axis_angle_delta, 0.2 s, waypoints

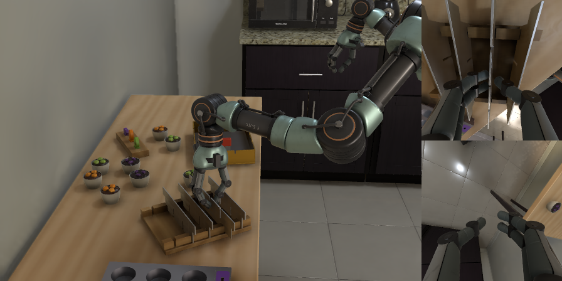R 535 -310 159, 26 14 -96, 45 86 24, 19, tips 0 -19 146, 12 18 147, -12 17 147. L 431 569 57, -8 11 -99, -43 -90 -7, 8, tips 0 13 146, 12 -12 147, -12 -12 147. Base. Camera -289 1441 756, 57 -70 -43, -78 -63 -2

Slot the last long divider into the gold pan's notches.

right position: 0.0 0.0 0.0; rotation: 0.25 0.90 0.36 0.2; gripper: 1.9; thumb: 0.0 0.0 0.0; index: 0.0 -0.1 0.0; middle: 0.0 0.0 0.0
left position: 0.0 0.0 0.6; rotation: 0.91 -0.20 -0.37 0.4; gripper: 0.0; thumb: 0.0 -0.5 0.0; index: 0.0 0.5 0.0; middle: 0.0 0.5 0.0
base: 0.0 0.1 0.0
